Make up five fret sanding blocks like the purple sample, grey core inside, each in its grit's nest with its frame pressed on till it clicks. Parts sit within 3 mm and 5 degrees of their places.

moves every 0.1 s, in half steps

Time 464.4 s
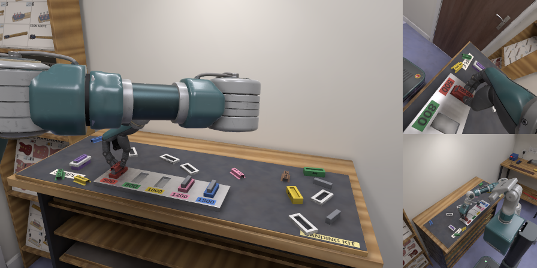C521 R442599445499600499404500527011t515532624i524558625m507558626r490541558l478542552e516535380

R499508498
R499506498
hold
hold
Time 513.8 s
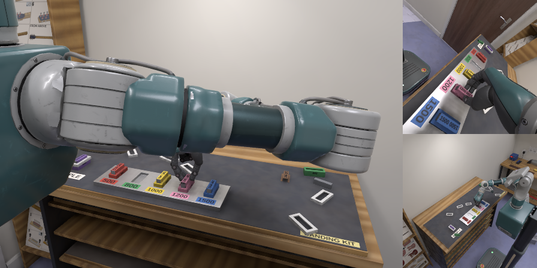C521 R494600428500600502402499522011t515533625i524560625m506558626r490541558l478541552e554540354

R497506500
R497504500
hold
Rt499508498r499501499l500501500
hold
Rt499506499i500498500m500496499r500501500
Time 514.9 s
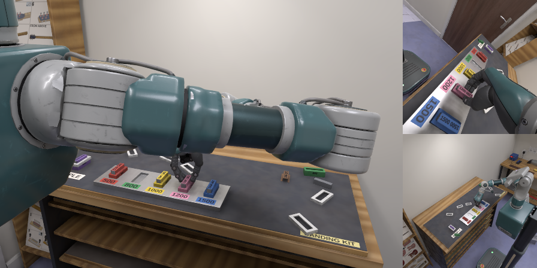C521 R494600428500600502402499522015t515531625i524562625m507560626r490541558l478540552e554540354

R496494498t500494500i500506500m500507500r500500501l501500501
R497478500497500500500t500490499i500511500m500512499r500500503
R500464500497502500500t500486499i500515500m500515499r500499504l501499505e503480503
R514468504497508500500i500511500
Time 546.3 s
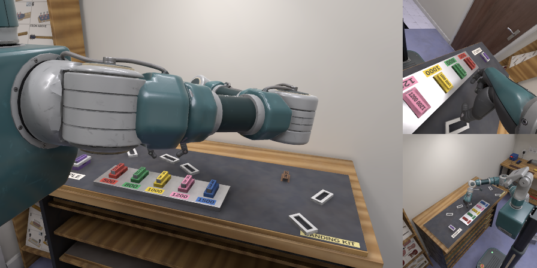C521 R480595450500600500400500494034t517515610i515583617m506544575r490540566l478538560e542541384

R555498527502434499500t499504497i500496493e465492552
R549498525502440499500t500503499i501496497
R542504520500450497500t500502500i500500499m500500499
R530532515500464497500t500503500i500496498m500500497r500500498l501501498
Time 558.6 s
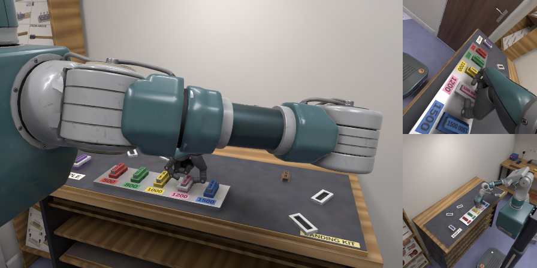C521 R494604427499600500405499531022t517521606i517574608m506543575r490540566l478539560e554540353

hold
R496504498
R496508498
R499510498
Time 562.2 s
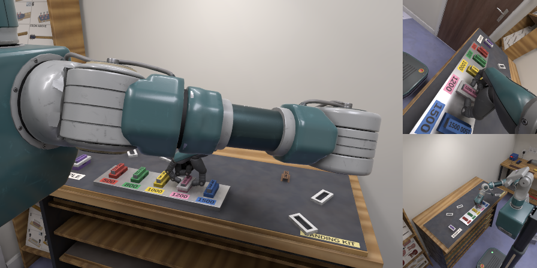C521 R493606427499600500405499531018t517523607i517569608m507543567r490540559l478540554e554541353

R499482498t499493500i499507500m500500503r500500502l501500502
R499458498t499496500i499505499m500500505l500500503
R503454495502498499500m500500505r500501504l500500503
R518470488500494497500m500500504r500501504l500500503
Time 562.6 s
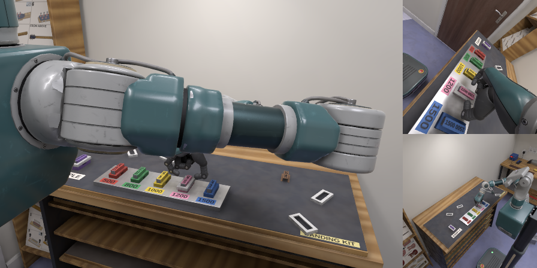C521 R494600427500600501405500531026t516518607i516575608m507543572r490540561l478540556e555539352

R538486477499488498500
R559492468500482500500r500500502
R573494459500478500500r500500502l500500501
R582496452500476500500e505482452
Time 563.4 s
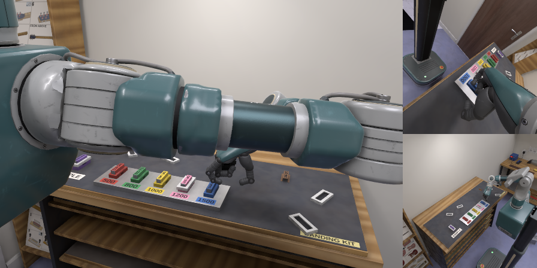C521 R524597411500600501400500501026t516518607i516575607m507543574r490540566l479539560e556534336

R586500451499474498500
R586502451499474498500
R588504452499474498500
R589504451499474498500
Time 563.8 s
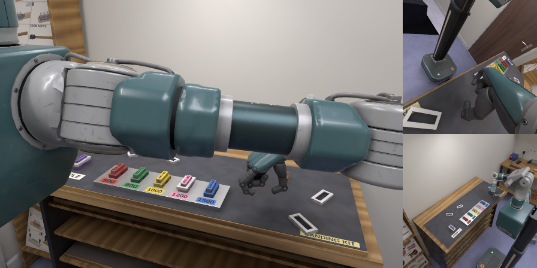C521 R543598401500600501402500482026t516518607i516575607m507543574r490540566l479539560e556533331

R583508453499474498500
R573514459499478498500
R556522468499482498500
R536528478499488498500
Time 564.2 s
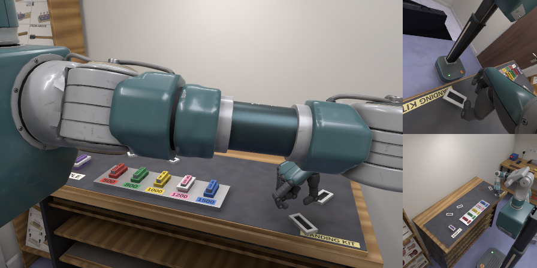C521 R558601392499600501406500467026t516518607i516575607m507543574r490540566l479539560e556533330

R518524488497492497500
R506512495
hold
hold
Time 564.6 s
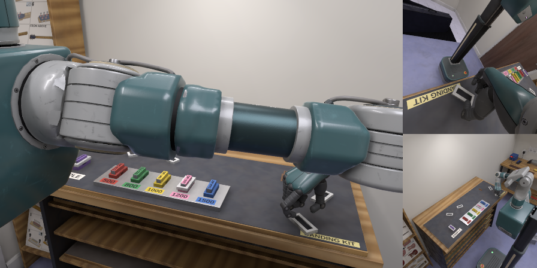C521 R561604391500600500407500464026t516518607i516575607m507543574r490540566l479539560e556534331

hold
R497514500
R497530500500502500500e500504510
R497532500e501504514
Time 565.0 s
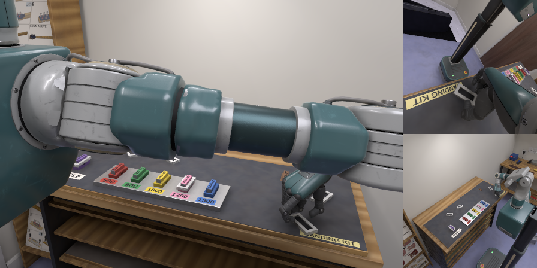C521 R561608391500600500407500464026t516518607i516575607m507543574r490540566l479539560e556534332

R500524500
R497516500
R496510498
hold
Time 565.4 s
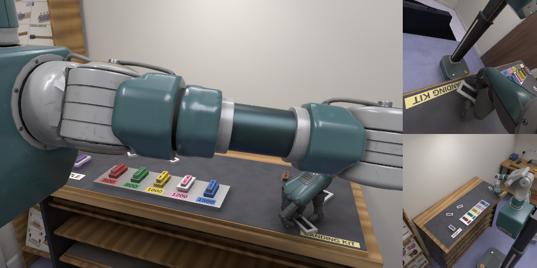C521 R561611391500600500407500464026t516518607i516575607m507543574r490540566l479539560e556535334

hold
hold
Rt501505500i501495501
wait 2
Ri500495500
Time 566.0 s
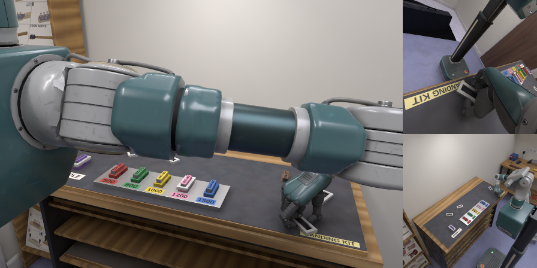C521 R561611391500600500407500464020t517523607i517571608m507543574r490540566l479539560e556535333

Ri500495500
Rt500501500i500495500
Rt501503500i501495500
Rt500501499i500499499
Rt500503498i501497498m500500498r500500498l500500498
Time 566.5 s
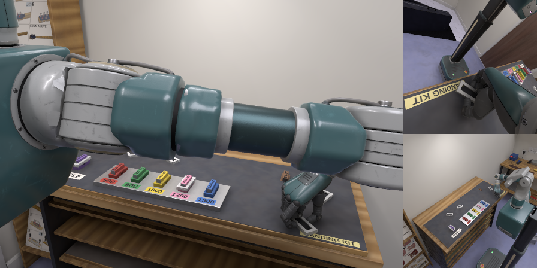C521 R561611391500600500407500464017t517523607i517567608m507543574r490540566l479539560e556535333

Rm500500497r500500497l500500497
Rt500504499i501495499m500500497
Rm500500497r500500497l501500497
Rm500500497r500500497
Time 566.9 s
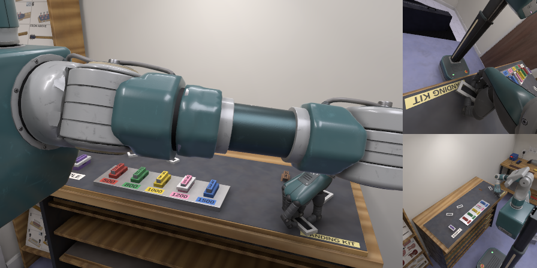C521 R561611391500600500407500464015t517525607i518567608m507543570r491540562l479539556e556535333

Rm500500497l501501498
Rm500500497r499500497l500501498
R497484500
R497456500m500500497r500501498l500501498
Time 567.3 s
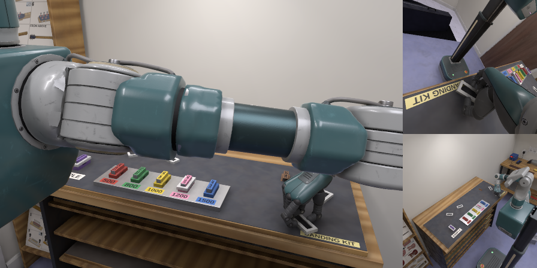C521 R561609391500600500407500464015t517525607i518567608m507543567r490540559l479540554e556535333

R490438503502502499500
R476438512502508499500
R456456522500516500500m500501499r499501499l500501499
R435474537498524501500
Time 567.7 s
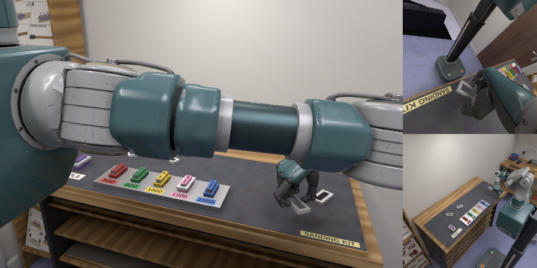C521 R555599394501600500404501472015t517525607i518567608m507544564r490542558l479541552e556532330

R420490547500530500500
R409494553501534502500
R405496554501536502500
R403496555501536502500
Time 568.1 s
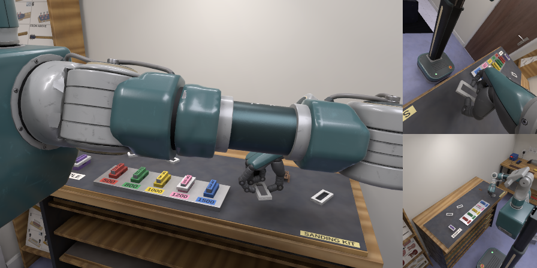C521 R537597406500600500400500496016t517525607i518567608m507544564r490542558l479542552e556533332

R404500557501538502500e501502517
R406504555501538502500e500504523
R409506553503534500500e500508528
R418508545502530499500e500508528
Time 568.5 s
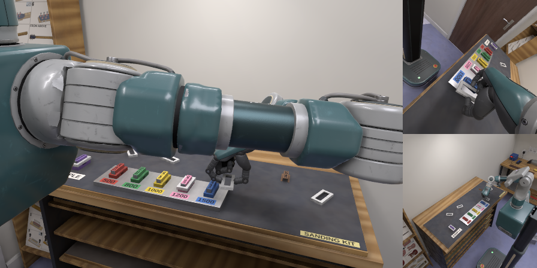C521 R518598417500600500402500521016t517525607i518567608m507544564r490542558l478542552e556534337

R435510537502524499500
R456514525501518502500
R474512513501510502500
hold
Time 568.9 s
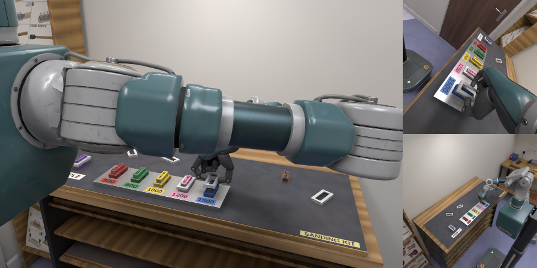C521 R511601422500600500405500531016t517525607i518567608m507544564r490542558l478542552e556536342

hold
hold
R498504501491502505500
R500510503481504508500
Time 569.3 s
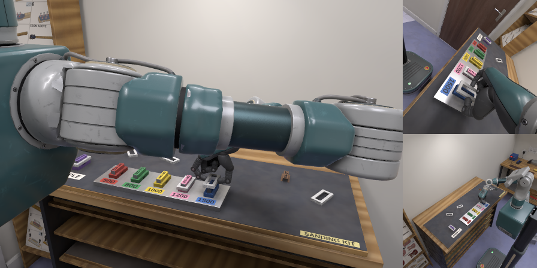C521 R510601422498600496405499532016t517525607i518567608m507544564r490542558l479542552e556536342

R500514503482504507500
R497512500490502503500
R495506494
R495500491502500499500
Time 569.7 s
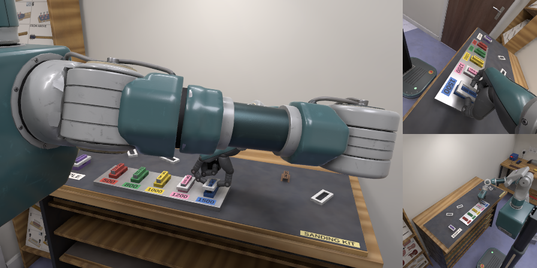C521 R510604421495599489406499534016t517525607i518567608m507544564r490542558l478542552e555538346

R498500494512500496500
R497504497519500492500
R496508498516500495500
R497510500510500497500
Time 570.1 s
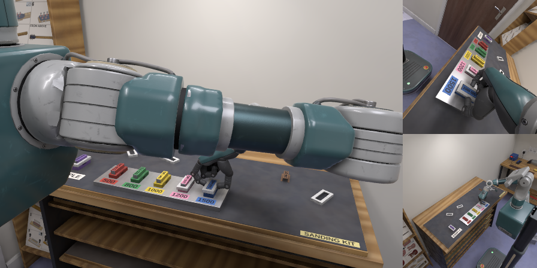C521 R510605421499600499406499534016t517525607i518567608m507544564r490542558l478542552e556537342

R498510501
R497508500
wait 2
Rt500502499i500496498
R497498500t500501500i500499500
Rt500499500i500501500
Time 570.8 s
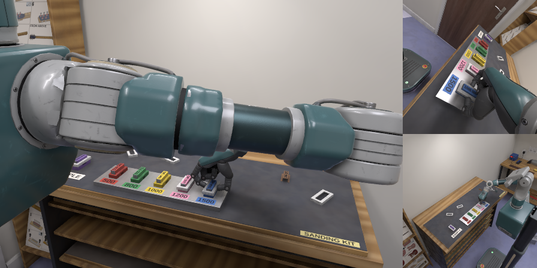C521 R510606422499600500406499534016t517525607i517567608m507544564r490542558l478542552e556538341

R497496500t500498500i500501500
R497494497500498500500t500498500i500502500
R497490497500496500500t500497500i500502500
R497486497i500502500
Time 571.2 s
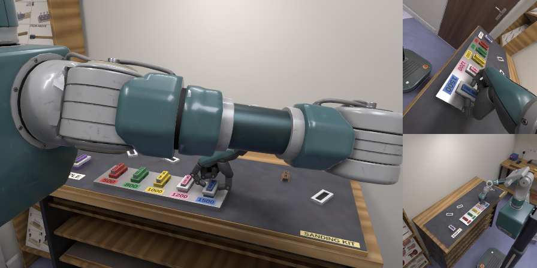C521 R510605421499600500405499532019t517523607i517569608m507544564r490542558l478542552e556537341

R497486500500498497500t499500500i500502500m500499503r500500502l500499502
R497490500m500500506
Rm500500506r501497504l501497503
Rm500500506r501497504l501498503
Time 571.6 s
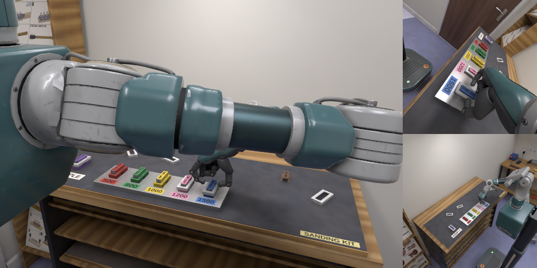C521 R510603421500600500405500532020t516522607i517571608m507544569r490541560l478540554e556537341

Rm500500504l500499502
Rt501503499i500496499m500500504r500501504l500500504
Rt501505499i500494499
hold
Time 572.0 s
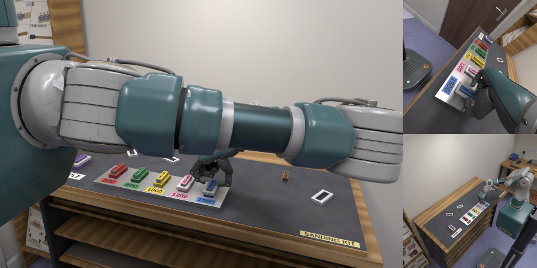C521 R510603421500600500405500532016t517525606i517568608m507544574r491540565l479539559e556537341

Ri500495500
Ri500496500
Rt500501500
Rt500503500
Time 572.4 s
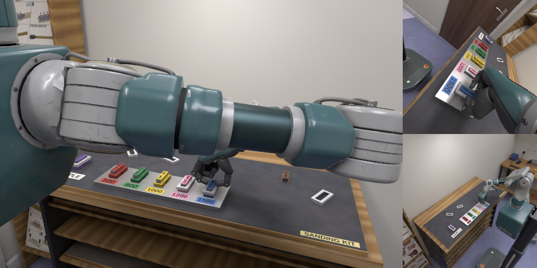C521 R510603421500600500405500532010t517529606i518563608m507544575r490540566l479539559e556537341

Rt500500501
Rt500502499i500497499m500500498r500500499l500500499
Rt500501500i500500501m499500500r499500500l500500501
Ri500499500l501500500
R499504498t500501501i500501501m500500501r500500501l500500501
R499510498i500501500
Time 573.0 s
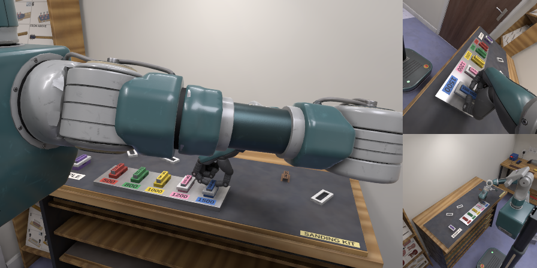C521 R511604421500600500405500532007t517531606i518562608m506544574r490540566l479539560e556537341

R496518498
R496524498
R496524498
hold
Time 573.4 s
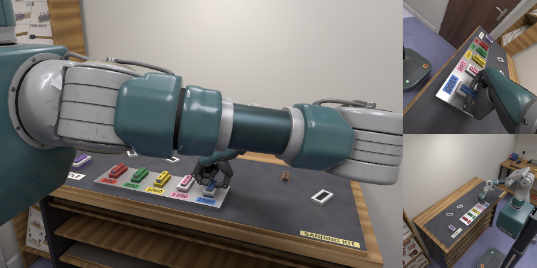C521 R510605421500600501405500532006t517532605i518562606m506544574r490540566l478539560e556538342

R497514497i499502502
R497506497t501502500i500499501m500500499r500500499l501500499
R497500497t501504499i500497500m500500497r500500497l501500497
R497494497t501505498i501496499
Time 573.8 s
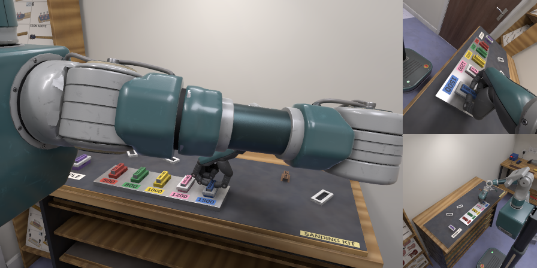C521 R510605421500600500405500532004t518533605i518561606m506544572r490540564l479539558e556538342

R499494498500500500500t500504499m500500497r500500497l501500497
Rt500499501i500501501m500500497r500500497l501500497
R496496498m500500497l500501498
Rm500500499r500501499l500501500
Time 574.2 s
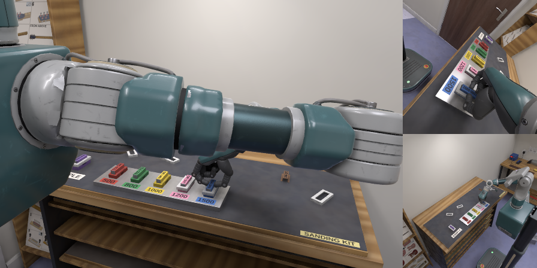C521 R510604421500600500405500532005t518533606i518561607m507544569r490540561l479539555e556537341

Rm500500502r500501502l500500502
Rt500499500i500501500r500500502
Rt499497501i499503501m500500503
Rt499492502i498507501m500500503r499500502l500500502
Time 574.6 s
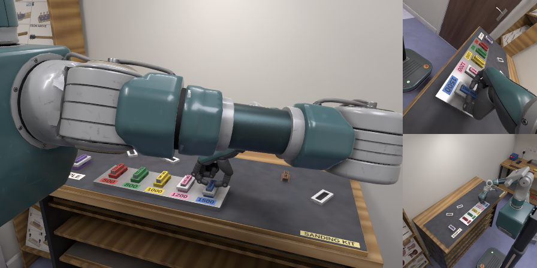C521 R510604421500600500405500532008t517531606i518563608m507544572r491540563l479539557e556537341

Rt499490501i498510500m500500503
Rt500491501i499508500r500500502l500500502
Rt500496499r500500502
Rl500500501
hold
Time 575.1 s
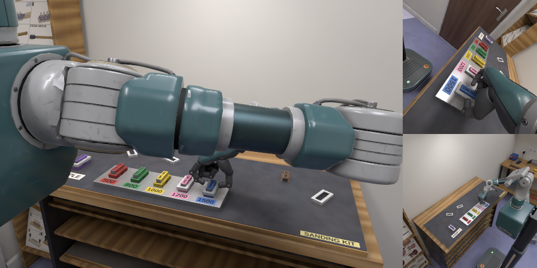C521 R510604421500600500405500532022t517522606i517572608m507544574r490540566l479539559e556537341

R497500500
R497504500
R499508498
R499510498
R497510500
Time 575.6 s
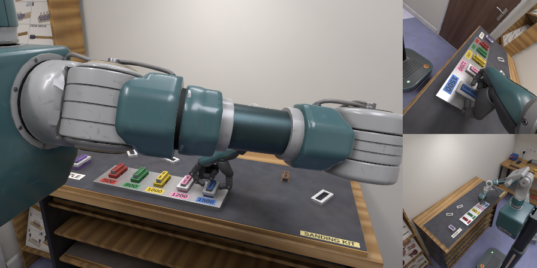C521 R511605421500600500405500532021t517522606i517572608m507544574r490540566l478539560e556538342

hold
hold
hold
R497500497t500505500i500495500
hold
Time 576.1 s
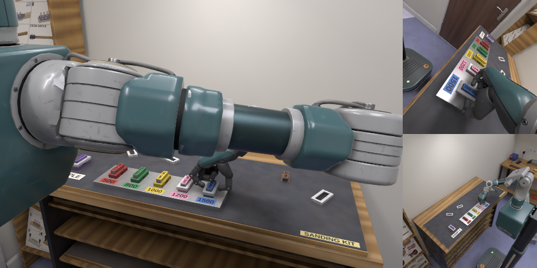C521 R510606421500600500405500532020t517522606i517572608m507544574r490540566l478539560e556538342

Ri501495500
R497498500t500498500
Rt500500499i500497499r500500499
Rt501504498i501495497m500500497r500500497l501500497
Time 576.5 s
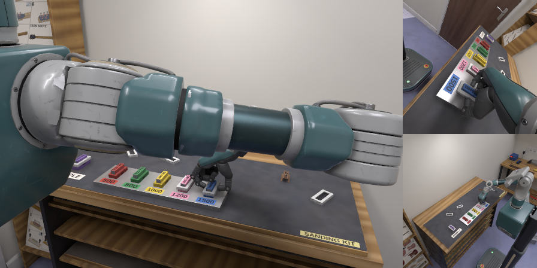C521 R510606421500600500405500532017t517523606i517568608m507544574r490540566l478539560e556538342

Rt501508498i501493497
Rm500500497r500500497
Rt500508498i501492498m500500497r500500497l501500497
R499494498m500500497
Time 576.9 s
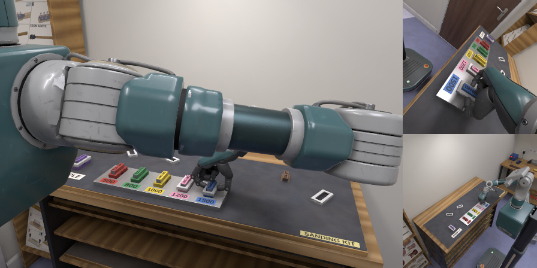C521 R510606421500600500405500532015t517525606i517567608m507544570r490540562l479539556e556538342

R499492498m500500497r500500497
Rm500500497r500500497l500500498
R496498498
Rm500500497r500501497l500501498
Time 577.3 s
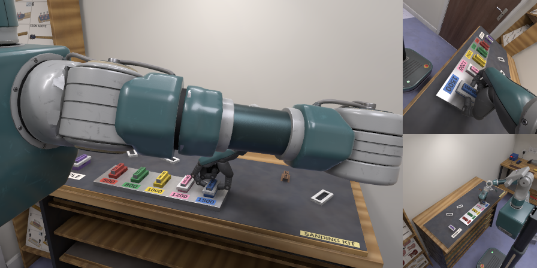C521 R510605421500600500405500532015t517525607i517567608m507544567r490540559l479539553e556538341

hold
Rm500500497l500501499
R497502500t500504498i501496498m500500499
R497506500t500499500i500499500m500500502r500499501l500499501
R497506500i500501500m500500502l500499501
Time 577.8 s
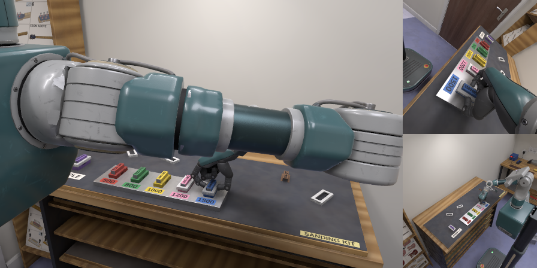C521 R510606421500600500405500532015t517525607i517567608m507544564r490541557l478540552e556538342

Rt500498500i500502500
Rt500498500i500503500
R499498498t499497500i499503500
R499482498t499493500i499507500m500500503r500500502l501500502
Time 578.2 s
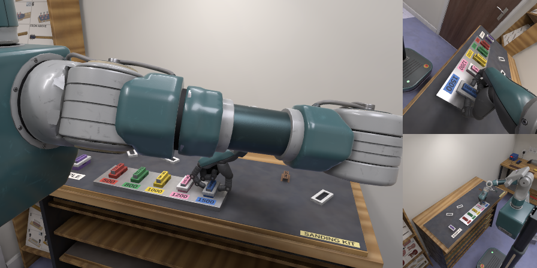C521 R510607421500600500405500532020t517523607i517570608m507544566r490540558l478540553e556538342

R497458497t499495500i499505499m500500506r500499503l501500504e502484493
R504452499t500497500m500500506r500501504l501499503e504476492
R519468498500504500500m500500505r500500504l500499503e503482487
R542486497500510500500r500501503l500500502e501492479
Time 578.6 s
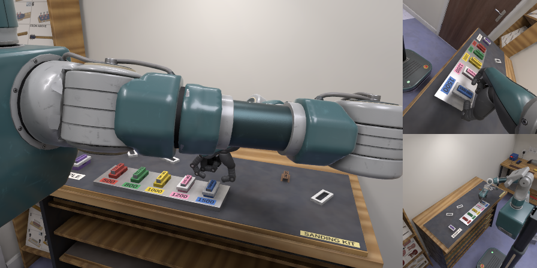C521 R512599421500600500405500533027t516518607i516575607m507544572r491540562l479539557e556535340

R564494497500514500500t500501500m500500502r499500503l500500502
R580494497500516500500r500500502
R590494497500518500500r500500502l500500502
R594494496500518500500
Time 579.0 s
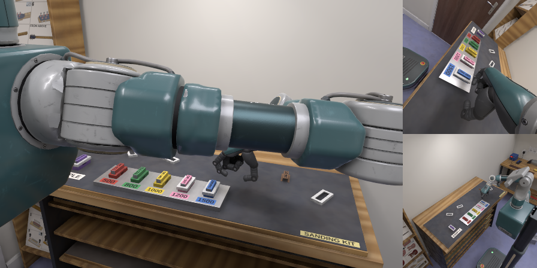C521 R528598421500600500410499543026t516518607i516575607m507543574r490540565l479539559e556533335

R596496495500520500500
R594496496500520500500
R594498496499520498500
R596500497500518497500
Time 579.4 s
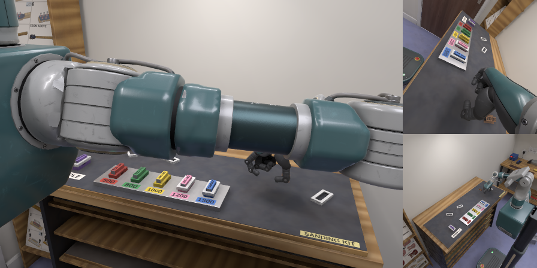C521 R549597420499600500417499556026t516518607i516575607m507543574r490540566l479539560e556533332

R594502496500518497500
R594502496500520500500
R594502496500520500500e501502520
R590506497502518499500e501502527
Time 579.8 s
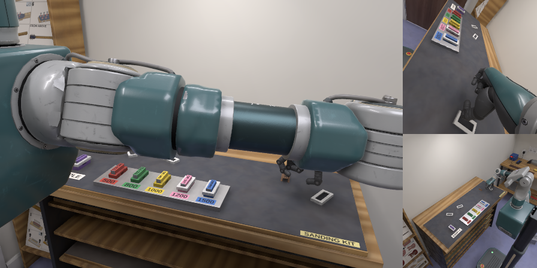C521 R569598419499600500425499567026t516518607i516575607m507543574r490540566l479539560e556534334

R580512497500516497500
R562522497499512498500
R540528499499508498500
R522524498499506498500
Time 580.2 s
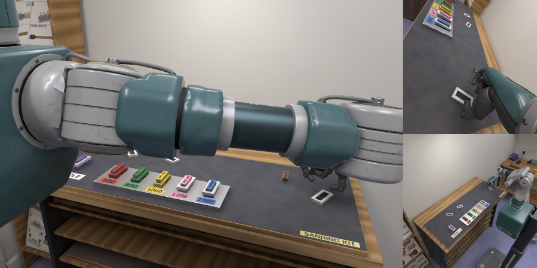C521 R584603419499600500432500573026t516518607i516575607m507543574r490540566l479539560e556536340

hold
R497500497502500499500
hold
hold
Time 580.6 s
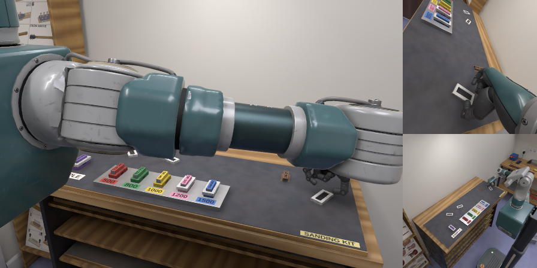C521 R585604419500600500433500574026t516518607i516575607m507543574r490540566l479539560e556536341

R497514500
R497530500
R497534500
R497524500
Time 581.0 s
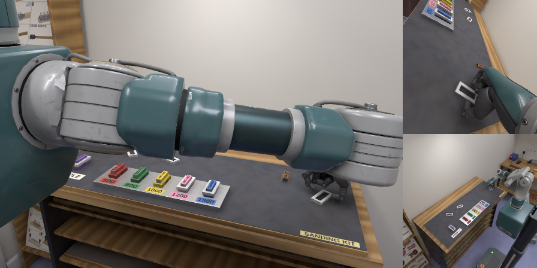C521 R585609419500600500432500574026t516518607i516575607m507543574r490540566l479539560e556538342

R496514498
R496508498
hold
hold
